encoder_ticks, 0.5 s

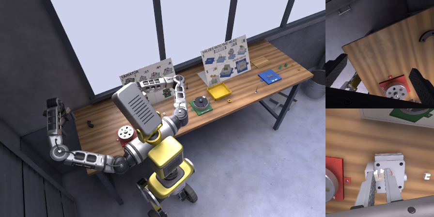R joints 88 44 -77 113 -87 101 65, 397 -159 123, 1 0 -100, 7 -100 0, 17. L joints 131 46 -113 77 -65 104 -114, 471 308 286, 0 0 -100, 61 -80 0, 110. Torso joints 344. Base. Camera -576 327 1371, 53 -36 -77, -65 -75 -9
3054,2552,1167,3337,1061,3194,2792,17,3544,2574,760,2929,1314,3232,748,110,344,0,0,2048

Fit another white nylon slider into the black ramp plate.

3012,2905,1224,3508,1102,3194,2446,0,3544,2574,760,2929,1313,3232,748,110,344,0,0,2048
